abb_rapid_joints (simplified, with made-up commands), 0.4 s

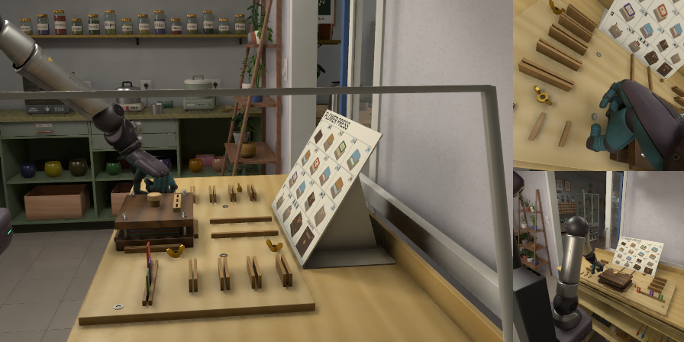R joints -4 18 26 113 -52 34 77, 493 164 46, -8 2 -100, 98 -17 -8, 18, tips 17 23 106, 17 70 108, 6 44 74, -10 40 66, -21 39 60. Torso joints 632. Base. Camera 615 -1172 427, 10 97 -23, 99 -11 -1
MoveAbsJ [-4.0,18.0,25.6,112.6,-51.8,34.2,76.7], v10, fine, tool0;
g_MoveTo 18.2;
Set_thumb [16.6,23.4,106.2];
Set_index [16.9,69.5,107.8];
Set_middle [6.0,43.6,74.1];
Set_ring [-10.2,40.2,65.8];
Set_little [-21.5,38.9,59.6];
Set_torso [631.5];
Set_base [0.0,0.0,0.0];

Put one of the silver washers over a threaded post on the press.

MoveAbsJ [7.3,18.4,28.7,118.5,-55.4,11.7,53.5], v150, fine, tool0;
g_MoveTo 11.7;
Set_thumb [17.0,26.5,105.6];
Set_index [17.3,65.9,107.8];
Set_middle [6.0,43.6,75.1];
Set_ring [-10.2,40.2,66.8];
Set_little [-20.5,38.9,59.7];
